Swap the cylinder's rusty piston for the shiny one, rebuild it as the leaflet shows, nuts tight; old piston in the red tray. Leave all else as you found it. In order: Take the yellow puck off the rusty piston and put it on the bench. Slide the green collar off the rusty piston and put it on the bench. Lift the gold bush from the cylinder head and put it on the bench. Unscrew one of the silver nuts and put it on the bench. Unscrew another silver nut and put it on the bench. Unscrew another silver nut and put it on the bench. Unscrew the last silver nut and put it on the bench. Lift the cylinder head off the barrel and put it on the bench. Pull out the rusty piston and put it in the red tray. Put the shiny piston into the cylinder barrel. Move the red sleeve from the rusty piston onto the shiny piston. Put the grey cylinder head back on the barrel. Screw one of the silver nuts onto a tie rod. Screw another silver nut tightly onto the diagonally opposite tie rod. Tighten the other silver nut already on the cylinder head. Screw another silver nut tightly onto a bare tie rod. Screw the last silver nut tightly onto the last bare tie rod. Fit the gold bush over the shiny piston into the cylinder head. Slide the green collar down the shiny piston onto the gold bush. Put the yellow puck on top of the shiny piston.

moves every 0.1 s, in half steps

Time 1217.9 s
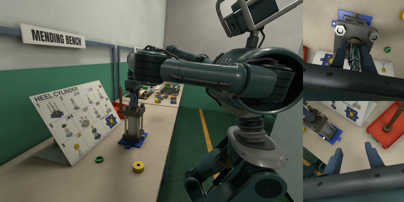C517 R501532484445577467448500586049e596507535 L480560421501600499473499404029e498508349

L499526498
L499528498
L499534498
L499538498
L499542498
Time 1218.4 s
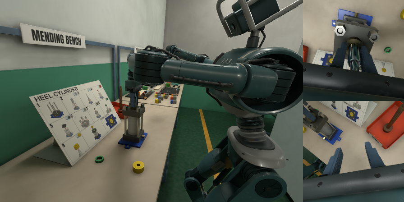C517 R501532484445577467448500586049e596507535 L480561421500600500473500404029e498508349

L497502499497500499500
hold
hold
hold
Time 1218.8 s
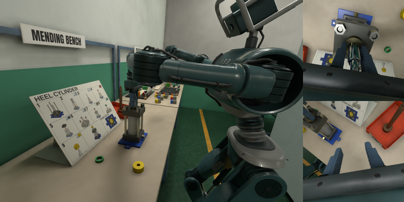C517 R500533484445577467448500586049e596507535 L480561421501600499473499404029e498508349

hold
hold
L502490499
L502474499499500498500
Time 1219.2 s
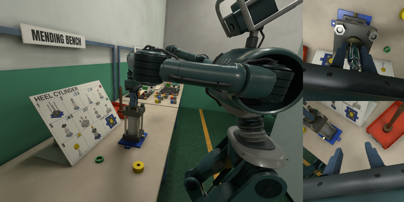C517 R500532484445577467448500586049e596507535 L480559421501600499473499404029e498508349

L500444500
L498422501
L498412501
L496418495500498500500
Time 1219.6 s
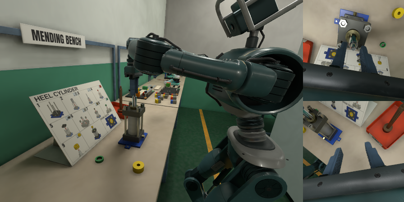C517 R500532484445577467448500586049e596507535 L480543421501600499474499404029e499501350

L488444483
L479476468500496500500
L465512450500494500500
L454538435500494500518
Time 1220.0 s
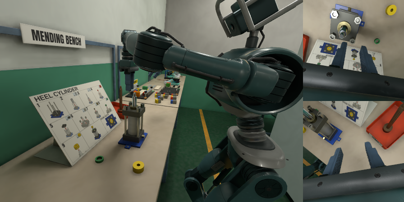C517 R500532484445577467448500586049e596507535 L474540412501600499477500403029e500498345

L448552427500494500500
L447554425500496500500
L448558427500496500500
L448562427498494501500
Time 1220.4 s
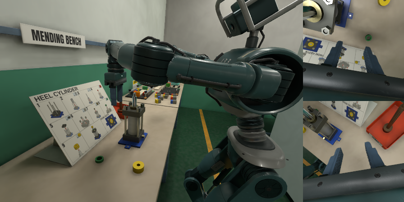C517 R500532484445577467448500586049e596507535 L463552396501600499481500402047e500505333

L452568431500494500500
L457574436500494500500
L461582445500492500500
L467590453
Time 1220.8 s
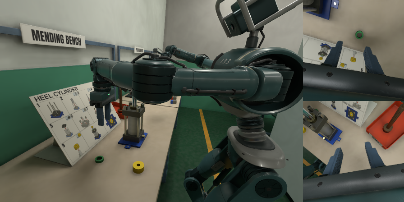C517 R500532484445577467448500586049e596507535 L454569383502600499486500401047e501513326

L475596463499494503500
L481600471499492503500
L487596480500494500500
L491588489500496500500
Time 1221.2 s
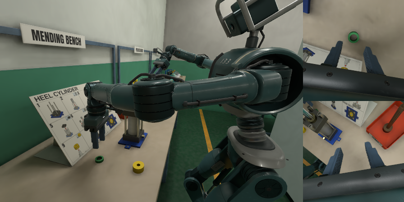C517 R500532484445577467448500586049e596507535 L450590377501600499490499400047e501522325

L496562495
L500538500501498502500
L501518502
hold
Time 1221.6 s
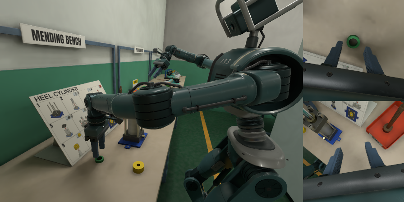C517 R500532484445577467448500586049e596507535 L450597377501600499491499400047e502527326

hold
L500498500
hold
hold
L500508500
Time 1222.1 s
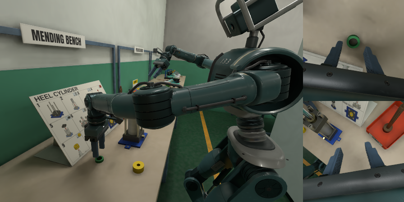C517 R500532484445577467448500586049e596507535 L450597377501600499491499400047e502527326

L500520500
L500534500
L498540501e500512511
L500536500
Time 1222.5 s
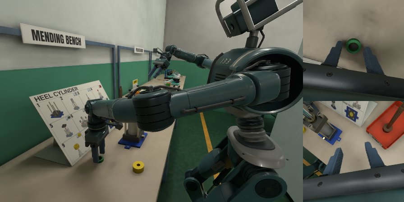C517 R500532484445577467448500586049e596507535 L450605377501600499491499400047e502529328

L500526500
hold
hold
L498500501
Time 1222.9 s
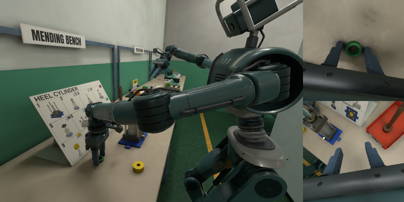C517 R500532484445577467448500586049e596507535 L450607377501600499491499400047e502531328

L498500501500500500460
L501500502500500500460
L502500499500500500460
L499500498500500500464
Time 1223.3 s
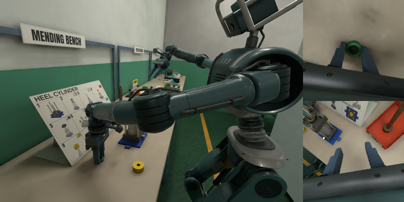C517 R500532484445577467448500586049e596507535 L450607377501600499491499400033e502531329

hold
hold
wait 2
L500488500
L501472502
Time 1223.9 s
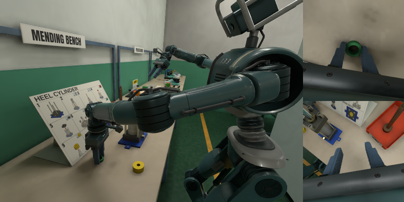C517 R500532484445577467448500586049e596507535 L450606377501600499491499400032e502530328

L501448502
L504428505500502500500
L508412514500504500500
L514406527500506500500
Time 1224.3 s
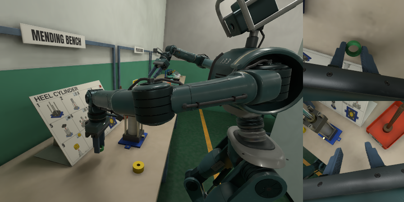C517 R500532484445577467448500586049e596507535 L450592378500600499490499401032e501524326

L522408541
L531414550500504500500
L533420555500506500500
L535424559499506498500
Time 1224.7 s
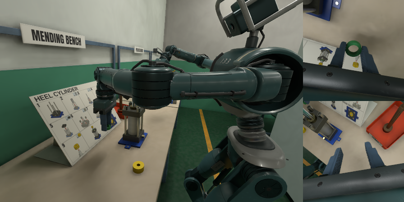C517 R500532484445577467448500586049e596507535 L456572389500600500486500401032e500515328

L535426561499504498500
L536424563500504500500
L535424561500504500500
L536424563502506499500
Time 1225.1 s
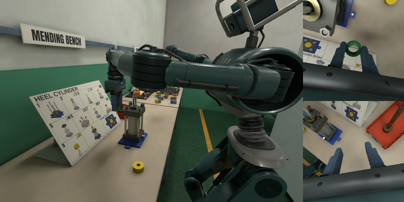C517 R500532484445577467448500586049e596507535 L464556402500600499483499402032e499508336

L536424563500506500500
L535426561500504500500
L531432556500504500500
L529442551500504500500
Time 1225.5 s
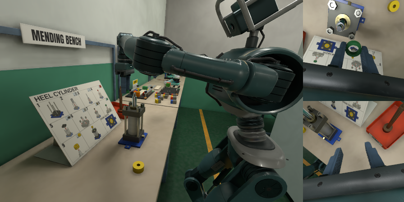C517 R500532484445577467448500586049e596507535 L472540415500600499479499402032e499500347

L524468540500504500500
L517494530500504500500
L509514516
L503522507502502499500
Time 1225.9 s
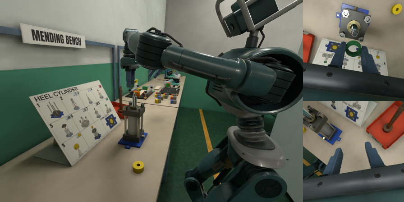C517 R500532484445577467448500586049e596507535 L476537422500600499476499403032e500498353

L500516500e498502496
hold
L500500500
hold
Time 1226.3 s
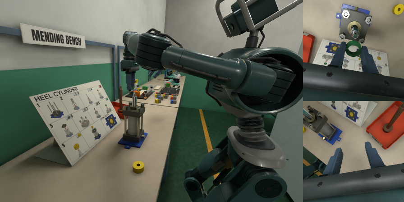C517 R500532484445577467448500586049e596507535 L476539422501600500476500403032e500498353

L503500501
L512502497
L524504494
L525514493
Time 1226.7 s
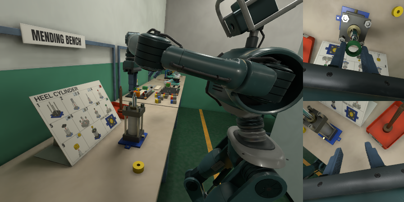C517 R500532484445577467448500586049e596507535 L479540421500600500476500403032e500498351

L520524496
L510534498
L502536499
L500538500
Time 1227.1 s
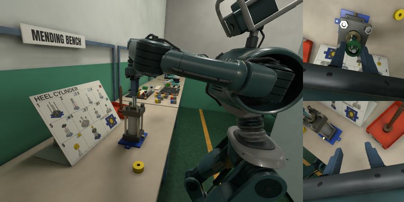C517 R500532484445577467448500586049e596507535 L481547421501600500476500403032e499502349

L500540500
L500544500
L502554499
L502552499
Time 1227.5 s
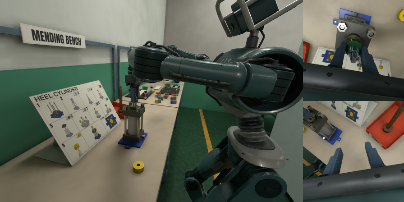C517 R500532484445577467448500586049e596507535 L481555421500600500476500403032e498506348

L502542499
L503526501
hold
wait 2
L503508501
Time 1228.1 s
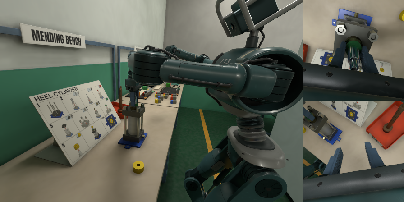C517 R500532484445577467448500586049e596507535 L481559421500600500476500403032e498508348

L503512501
L503514501
L503516501
L503518501
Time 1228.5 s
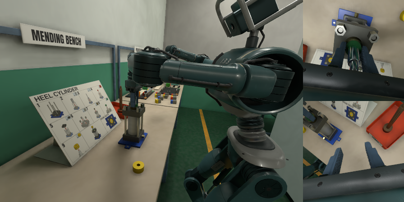C517 R500532484445577467448500586049e596507535 L481560421500600500476500403032e498509348

L503522501
L500500500
hold
hold
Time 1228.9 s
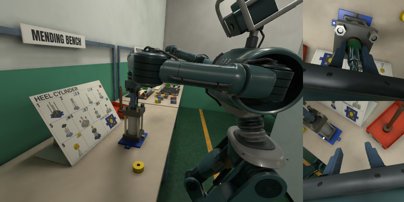C517 R500533484445577467448500586049e596507535 L481560421500600500476500403032e498509348

hold
hold
hold
L503500501500500500514
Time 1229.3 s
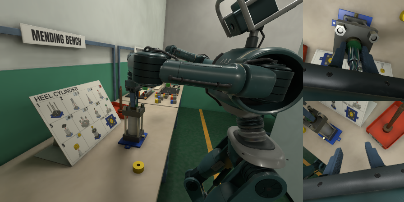C517 R500532484445577467448500586049e596507535 L481560421500600500476500403033e498509348

hold
hold
hold
L500498500
L500486500
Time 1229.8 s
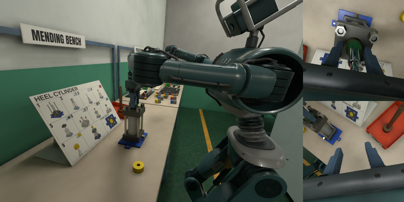C517 R500532484445577467448500586049e596507535 L481560421500600500476500403046e498509348

L500468500
L500440500
L499418498
L499406498
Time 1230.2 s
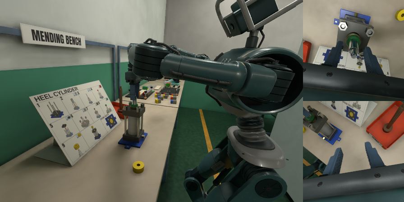C517 R500532484445577467448500586049e596507535 L481548421500600500476500403046e499503349

L499408494
L504432479
L508468464500500500511
L509512446
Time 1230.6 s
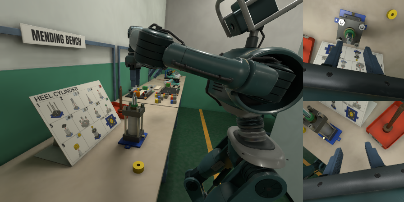C517 R500532484445577467448500586049e596507535 L482534417500600500476500403049e500496346

L512546433
L514568426
L513576425
L515578424
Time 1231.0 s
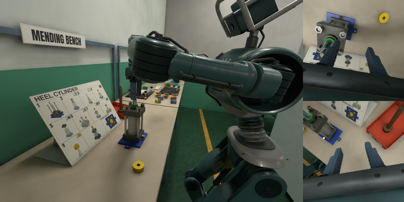C517 R500532484445577467448500586049e596507535 L485547401500600500476500403057e501504329

L517578423
L517578423
L515578424
L515576426e533526431
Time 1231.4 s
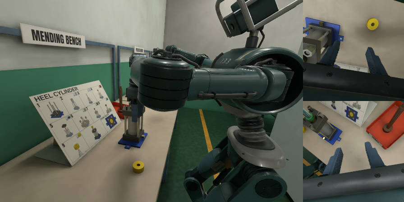C517 R500532484445577467448500586049e596507535 L488564385500600500476500403057e506513312

L514578426
L513584435
L511592445
L507592462
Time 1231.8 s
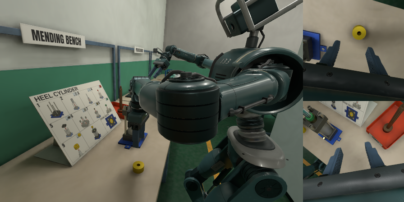C517 R500532484445577467448500586049e596507535 L490580372500600500476500403057e514519300

L505584476
L501560488
L500536496
L500516500
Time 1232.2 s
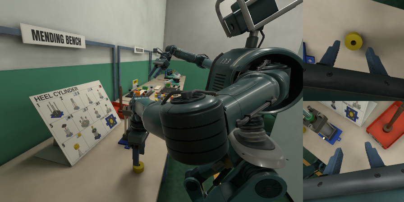C517 R500532484445577467448500586049e596507535 L491596367500600500476500403057e515524298

hold
hold
L500500500
L501508502
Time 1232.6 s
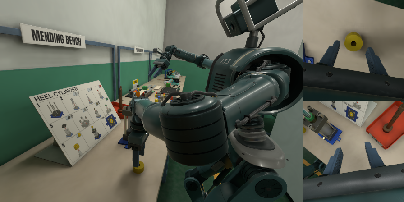C517 R500532484445577467448500586049e596507535 L491597367500600500476500403057e515525298

L501520502
L500534500
L500542500
L500538500
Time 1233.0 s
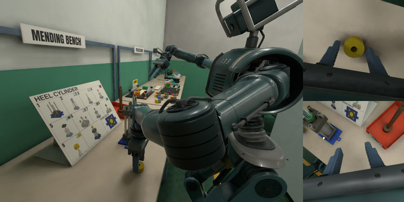C517 R500532484445577467448500586049e596507535 L491604367500600499476499403057e515528300

L500526500
L500514500
hold
L500500500
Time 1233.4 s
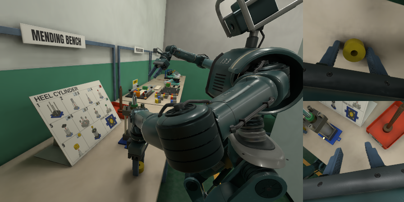C517 R500532484445577467448500586049e596507535 L491607367500600500476499403057e515529300

L500498500502500499482
hold
L500500500
hold
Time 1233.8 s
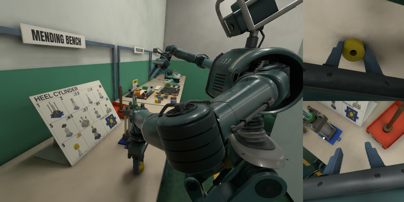C517 R500532484445577467448500586049e596507535 L491607367500600500476500403043e515529300

hold
hold
L500488500500500500495
L500470500
L498442501
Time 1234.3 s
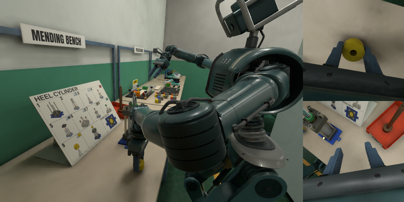C517 R500532484445577467448500586049e596507535 L491602367500600500476500403043e515528299

L498418505e498462495
L496402511498500501500
L494396516
L492396526
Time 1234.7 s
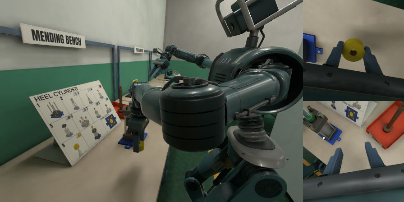C517 R500532484445577467448500586049e596507535 L490581370500600500476500403043e514520299

L487396536
L486402548
L483408556
L478414564e466456563
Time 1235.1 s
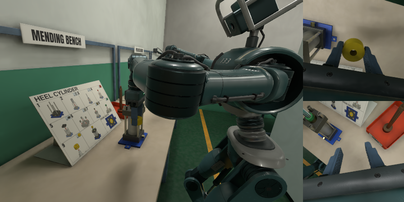C517 R500532484445577467448500586049e596507535 L487560381500600500476500403043e509512307

L477420571
L476428580
L476436585
L473442588
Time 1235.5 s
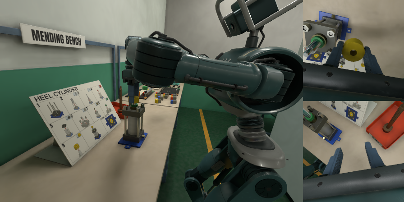C517 R500532484445577467448500586049e596507535 L482545398501600500476500403043e502504324

L472446591
L472450591
L474458586
L478478571
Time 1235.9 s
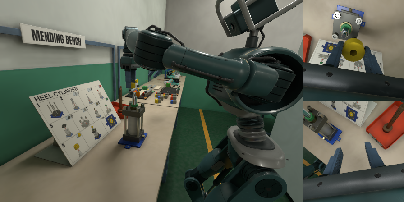C517 R500532484445577467449500586049e596507535 L476535417501600500476500403043e500497346

L485500550
L490518526
L494526511
L499518503
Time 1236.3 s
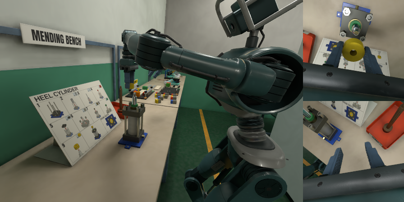C517 R500532484445577467448500586049e596507535 L474538422500600500476500403043e500498354

L500508500
hold
hold
L509500496
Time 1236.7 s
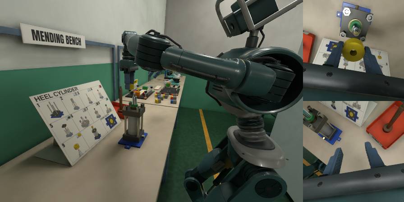C517 R500532484445577467448500586049e596507535 L474539422500600500476500403043e500499353

L519500494
L530504493
L534510492
L524518494
